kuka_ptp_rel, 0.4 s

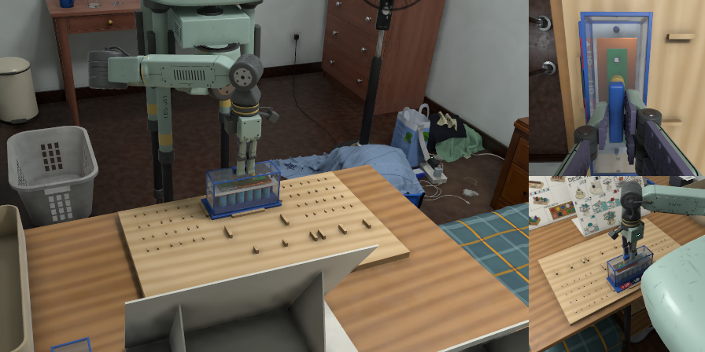R joints 71 105 -71 126 -67 96 -34, 584 -30 142, 1 0 -100, 100 4 1, 15. Torso joints 595. Base. Camera 1686 -408 833, -79 31 -53, 34 94 4

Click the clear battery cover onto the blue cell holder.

PTP_REL {A1 -0.01, A2 1.81, A3 3.36, A4 -2.06, A5 3.23, A6 2.21, A7 -0.56}
GRIP(49.6)
